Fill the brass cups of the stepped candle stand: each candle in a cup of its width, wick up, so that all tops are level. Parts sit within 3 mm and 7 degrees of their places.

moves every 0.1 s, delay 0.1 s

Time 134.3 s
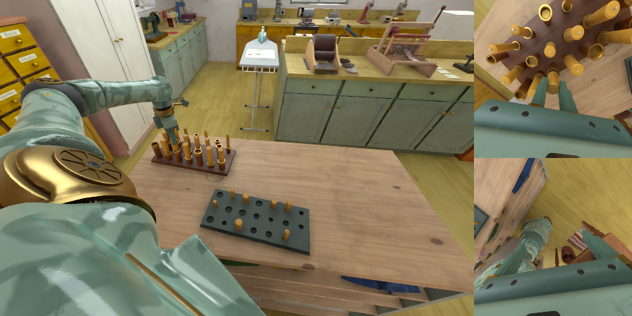C544 R617564219500600500570500429110e615521148 L442622397500600500551500414023e416544333

L500508500
L500512500
L500514500
L500510499
L500507500
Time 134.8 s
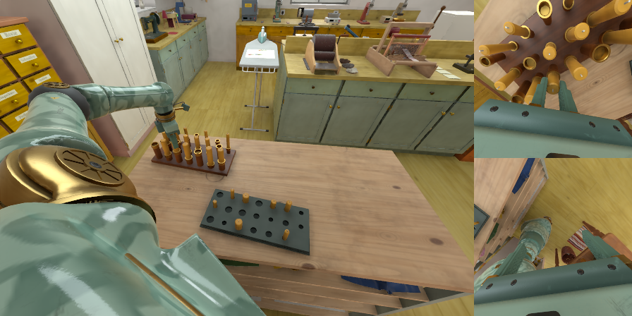C544 R617564219500600500570500429110e615521148 L442626398500600500551500414023e417546334

L499503500
L499500500
L499499500
hold
hold
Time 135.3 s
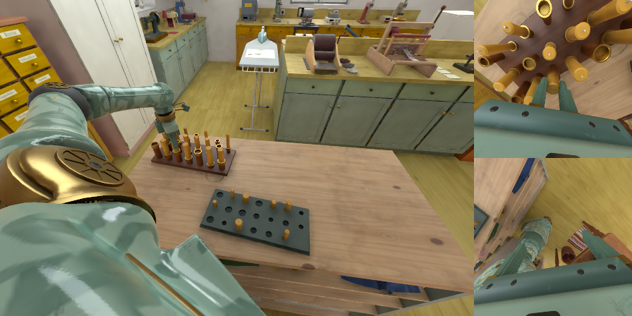C544 R617564219500600500570500429110e615521148 L442627397500600499551500414022e417546334

L500499500500500500520
hold
hold
hold
L500498499
L500489499
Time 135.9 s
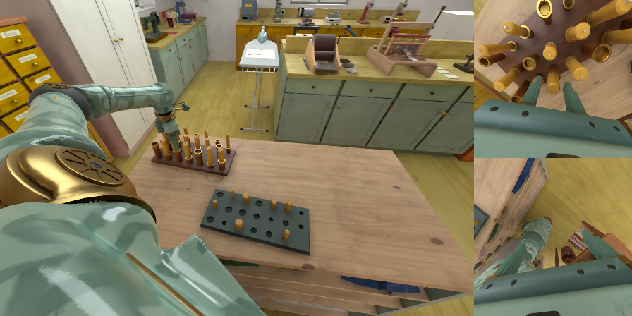C544 R617564219500600500570500429110e615521148 L442627397500600499551499414042e417547334

L500479499
L501473499
L505472496500500499500
L516479488501500498500
L526489480502501497500
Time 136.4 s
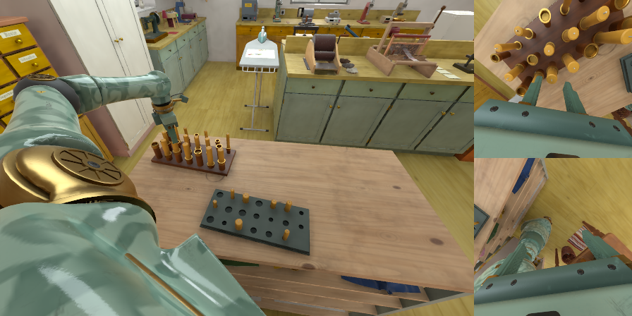C544 R617564219500600500570500429110e615521148 L443616396501600500551499414042e414541333

L535499472503501496500
L539505468503500495500
L541508467502500494500
L542510467502501494500
L542511468503501494500
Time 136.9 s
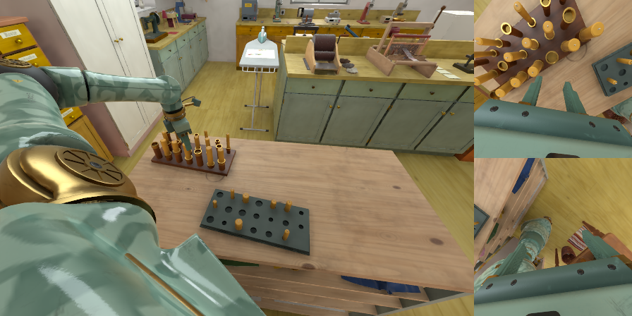C544 R617564219500600500570500429110e615521148 L461615382508600505551500414042e411535329

L541510467503500494500
L541510467502500494500
L541510467502501495500
L542510467503501495500
L541510467503500494500
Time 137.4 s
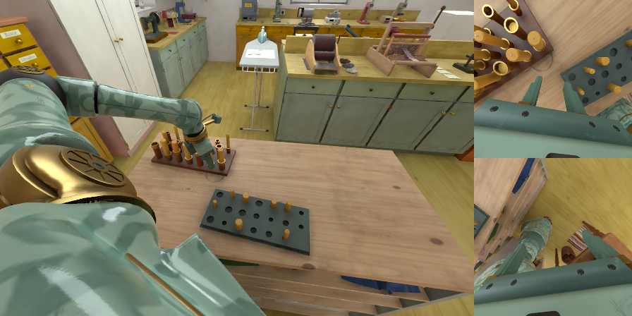C544 R617564219500600500570500429110e615521148 L483621364518598510550500413042e413539331

L539512469503500494500
L535513471502500495500
L524514480501500497500e513519507
L513514490
L504510497
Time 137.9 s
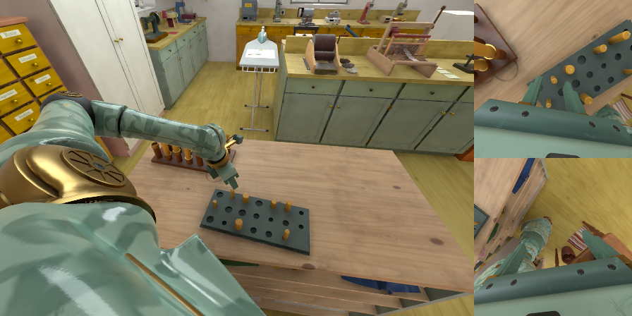C544 R617564219500600500570500429110e615521148 L502627349526595515550500413042e419551335

L500508498
hold
hold
hold
L498507500
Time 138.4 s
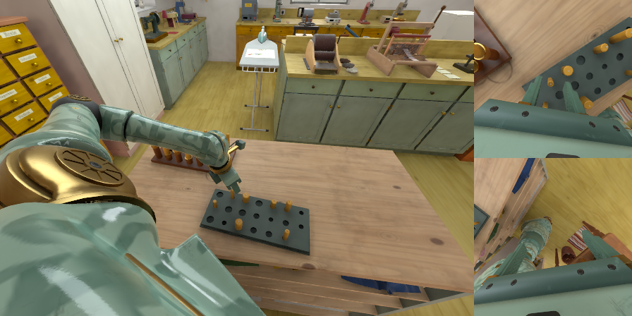C544 R617563219500600500570500429110e615521148 L504631348526595515550500413042e421553336

L496514500
L497519500
L499520500
L499515500
L499508500501500500500
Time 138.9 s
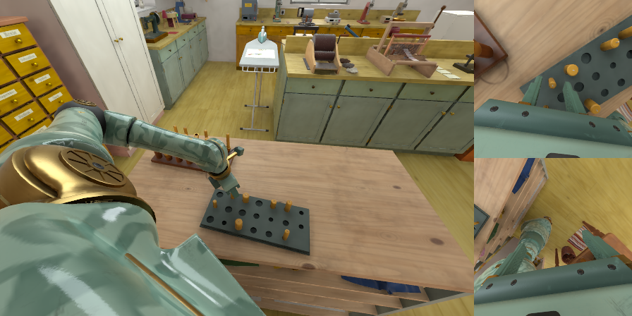C544 R617563219500600500570500429110e615521148 L503638348526595514550500413042e422557335

hold
hold
hold
L500500500500500500460
L500500500500500500460
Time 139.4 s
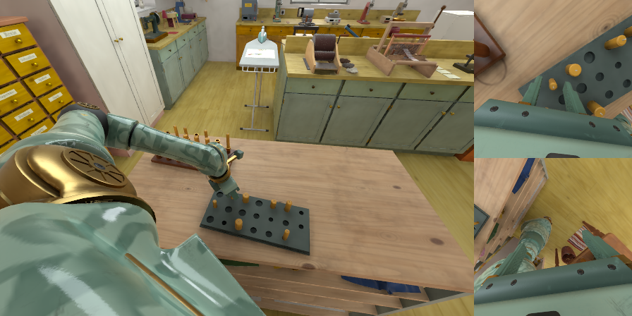C544 R617563219500600500570500429110e615521148 L502640348526595515550500413042e422558335

L500500500500500500476
hold
L500494500
L500484500
L500471500
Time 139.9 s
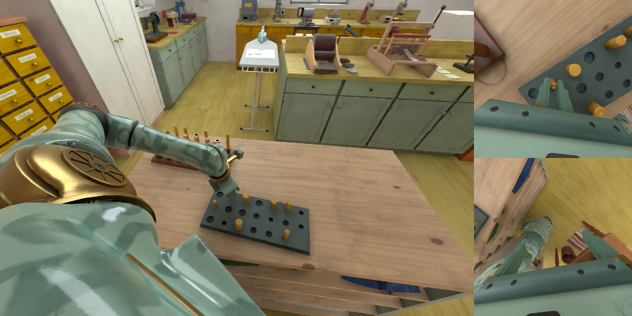C544 R617563219500600500570500429110e615521148 L503640348526595515550500413013e422557335

L499459502
L498453509
L495454520
L493461531
L490470541
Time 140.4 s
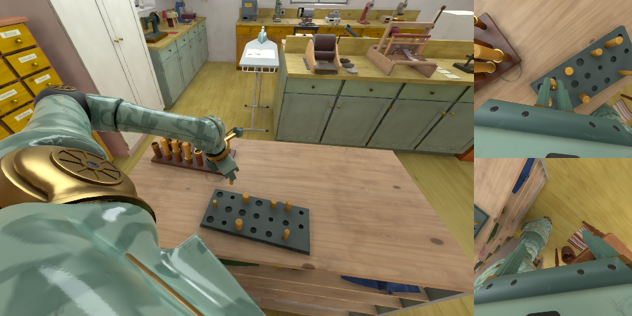C544 R617563219500600500570500429110e615521148 L501619352526595515550501413013e418547335

L488479546
L487485549
L487490550501499499500
L487493551
L486496551
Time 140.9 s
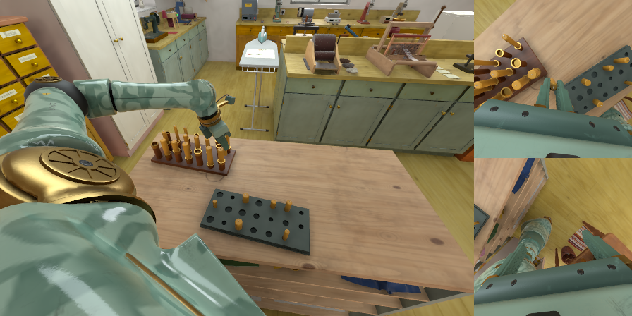C544 R617563219500600500570500429110e615521148 L495608377527595515550500413013e417544335

L486499551
L486503550
L486507550501499501500
L488514544501498501500
L491522533
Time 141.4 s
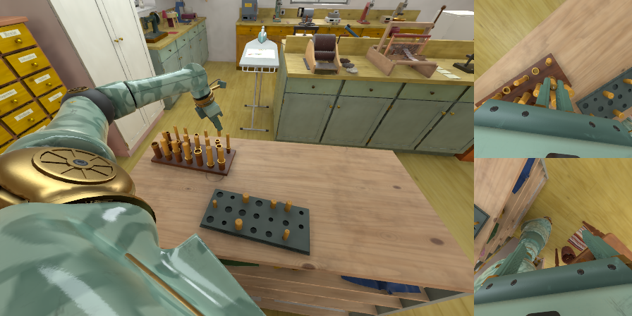C544 R617563219500600500570500429110e615521148 L488608405527595515550499413013e428552340

L494524520
L497520509
L499515502
L499509500500500500500
L500505499
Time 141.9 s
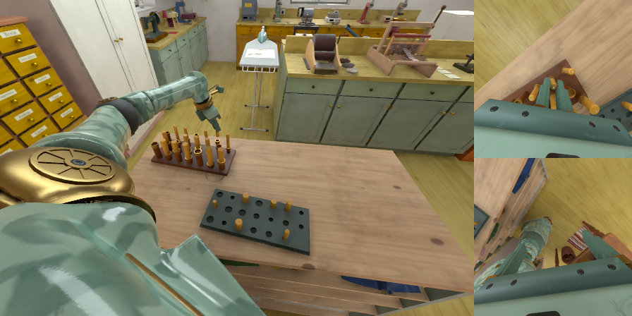C544 R617563219500600500570500429110e615521148 L486618415526595516551500414013e436558342

hold
hold
hold
L499500498
L498501498
L498502498
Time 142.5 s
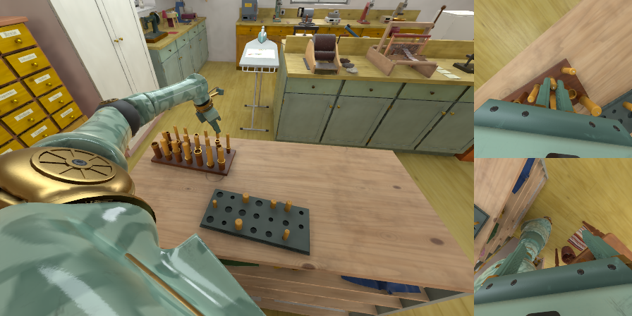C544 R617563219500600500570500429110e615521148 L486619414527595516551500414013e436559342

L499503499
L499506500
L499509500
L500513499
L500514499
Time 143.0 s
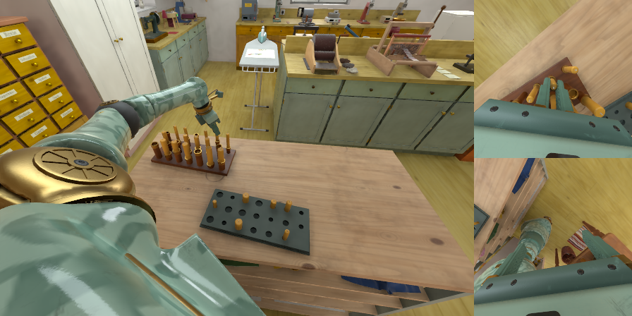C544 R617563219500600500570500429110e615521148 L485622414527595516551500414013e436560342

L500510500
L500506500
L500502499
L500500499
hold
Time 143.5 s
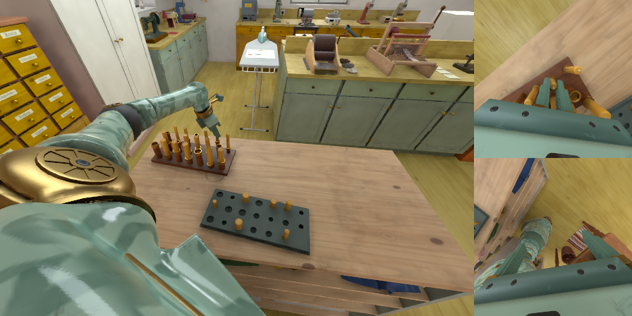C544 R617563219500600500570500429110e615521148 L485626414527595516551500414013e437561342

hold
hold
L500499499500500500530
hold
hold
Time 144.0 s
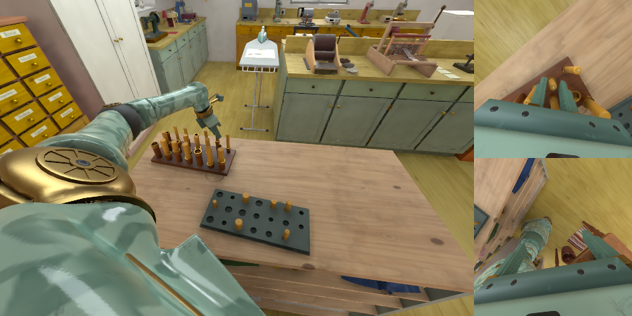C544 R617563219500600500570500429110e615521148 L485626414527595516551500414039e437561342

hold
L500494500
L500485500
L502476498
L506470494
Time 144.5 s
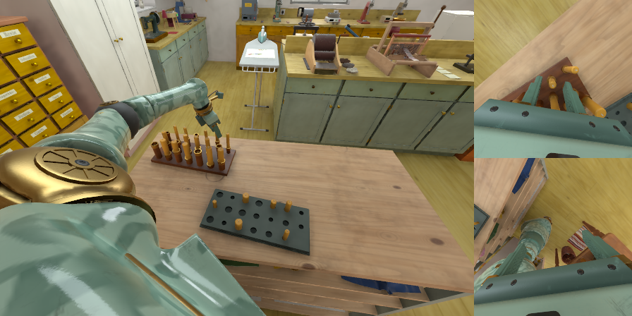C544 R617563219500600500570500429110e615521148 L485621414526595516551500414043e436560342

L513471485e489484499
L522479474
L529490466
L533498462
L534503460
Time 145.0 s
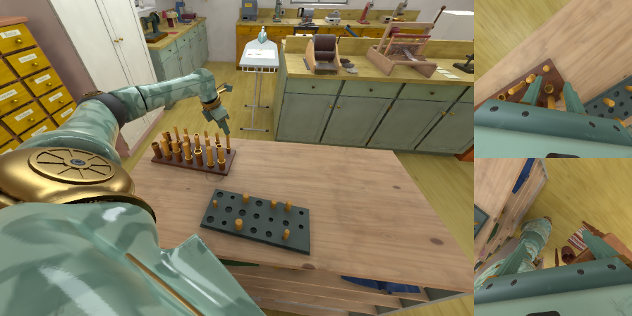C544 R617564219500600500570500429110e615521148 L496611401526595517551501414043e431554341

L533507460499501500500
L534509460
L534509461
L533509461500501499500
L534509460
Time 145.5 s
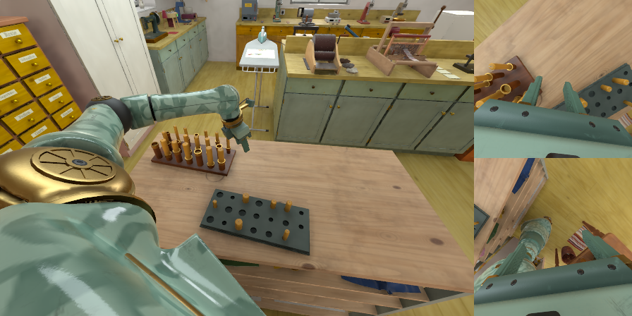C544 R617564219500600500570500429110e615521148 L514615380526595516550501414043e433557341

L533509461
L534509460
L534509460
L533509460
L532510461
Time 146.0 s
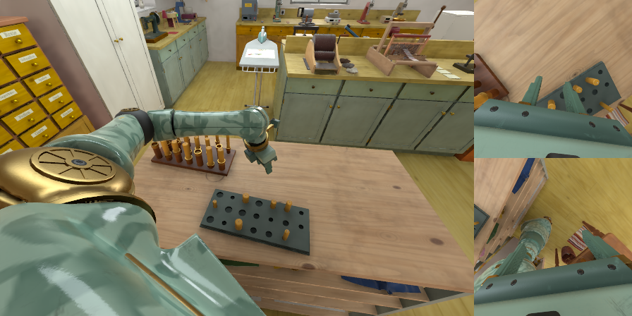C544 R617564219500600500570500429110e615521148 L532620358527595516550501413043e443565343

L533511461
L532511462499501500500
L530511465
L523512473
L513512483
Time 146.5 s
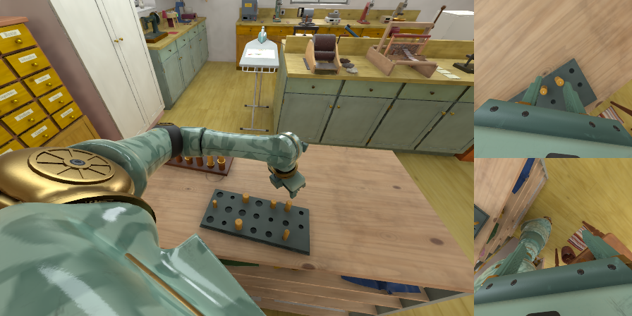C544 R617564219500600500570500429110e615521148 L549626338527595516549500413043e461574342

L505510492
L501508497
L499505500
hold
hold
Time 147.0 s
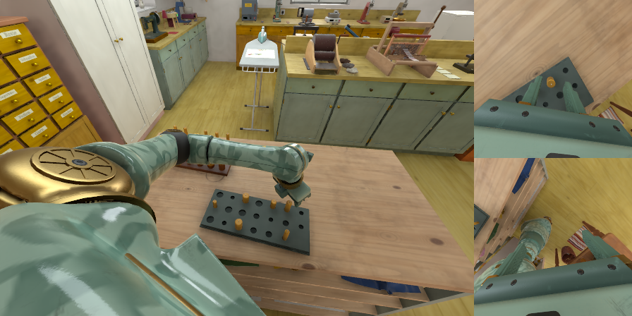C544 R617564219500600500570500429110e615521148 L552630335527595515549500413043e465578340

L500499500
hold
L499503500
L498510500
L498516500
L499520499
L499517499
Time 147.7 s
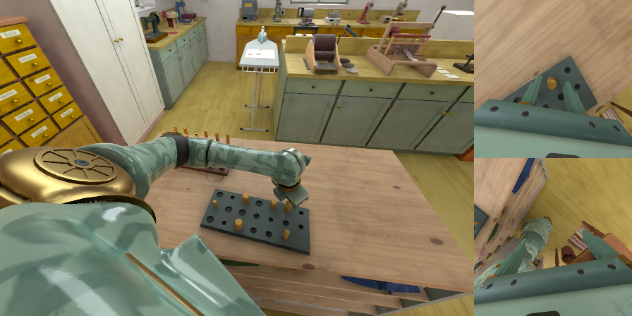C544 R617564219500600500570500429110e615521148 L551636335527595515549500413043e464579339

L499511500
L500505500
hold
hold
hold
L499499500501500500460
